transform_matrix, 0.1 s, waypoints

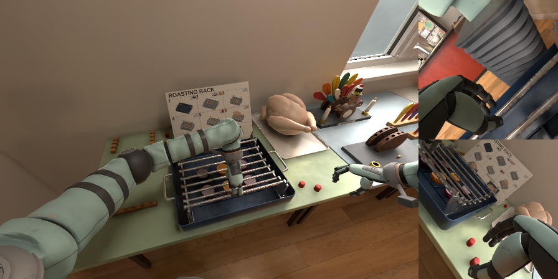R 517 -299 153, -3 10 -99, 73 68 4, 41, tips 13 12 105, 17 65 106, 3 66 105. L 439 40 112, 0 0 -100, 86 52 0, 12, tips 13 -26 105, 18 -51 104, 3 -50 103. Base. Head 16 37. Camera 136 21 629, 70 22 -68, 27 -96 -3
right matrix: -0.679 0.733 -0.034 0.517 0.728 0.679 0.101 -0.299 0.097 0.044 -0.994 0.153; gripper: 0.041; thumb: 0.013 0.012 0.105; index: 0.017 0.065 0.106; middle: 0.003 0.066 0.105
left matrix: -0.517 0.856 0.000 0.439 0.856 0.517 -0.002 0.040 -0.002 -0.001 -1.000 0.112; gripper: 0.012; thumb: 0.013 -0.026 0.105; index: 0.018 -0.051 0.104; middle: 0.003 -0.050 0.103
base: 0.000 0.000 0.000
head: 0.276 0.643

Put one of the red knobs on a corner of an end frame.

right matrix: -0.680 0.732 -0.024 0.533 0.728 0.679 0.094 -0.283 0.085 0.047 -0.995 0.132; thumb: 0.013 0.011 0.105; index: 0.017 0.064 0.106
left matrix: -0.533 0.846 -0.007 0.439 0.846 0.533 -0.004 0.056 0.000 -0.008 -1.000 0.119; gripper: 0.017; thumb: 0.013 -0.024 0.105; index: 0.018 -0.053 0.104; middle: 0.003 -0.052 0.104
base: -0.001 0.000 0.000
head: 0.266 0.649
